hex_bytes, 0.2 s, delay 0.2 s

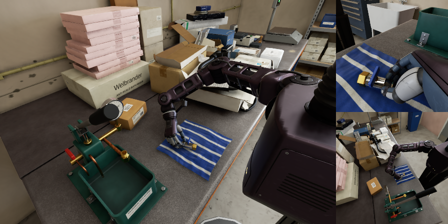R 42 546 478, 54 81 -23, -39 0 -92, 16, tips 14 26 104, 18 52 104, 3 56 106, -10 49 103, -23 51 92. Camera 571, -3 62 79, 100 4 0

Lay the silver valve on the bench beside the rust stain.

83B8057538008008009C98007857FD8008778087FF8687F680089C800800882800
